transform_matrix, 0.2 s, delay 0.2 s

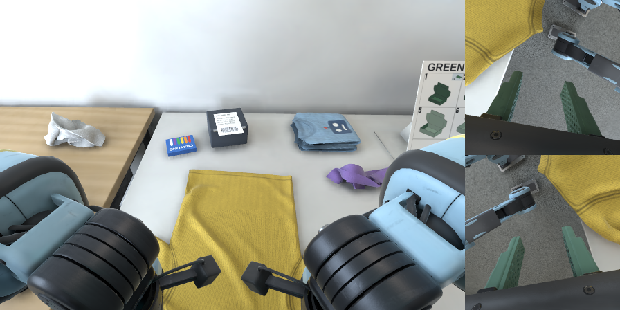R 254 -102 872, -12 1 -99, 97 -20 -12, 46. L 264 105 869, -12 -1 -99, -98 -18 12, 46. Base. Head 0 43. Camera 212 0 1272, 73 0 -68, 0 -100 0
right matrix: 0.198 0.973 -0.122 0.254 0.980 -0.198 0.011 -0.102 -0.013 -0.122 -0.992 0.872; gripper: 0.046
left matrix: 0.184 -0.976 -0.116 0.264 -0.983 -0.183 -0.014 0.105 -0.008 0.116 -0.993 0.869; gripper: 0.046
base: 0.000 0.000 0.000
head: -0.001 0.751

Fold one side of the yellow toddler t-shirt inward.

right matrix: 0.412 0.908 -0.075 0.290 0.911 -0.412 0.020 -0.132 -0.013 -0.076 -0.997 0.905
left matrix: 0.374 -0.925 -0.070 0.288 -0.928 -0.373 -0.017 0.138 -0.010 0.072 -0.997 0.894; gripper: 0.047
head: -0.003 0.751
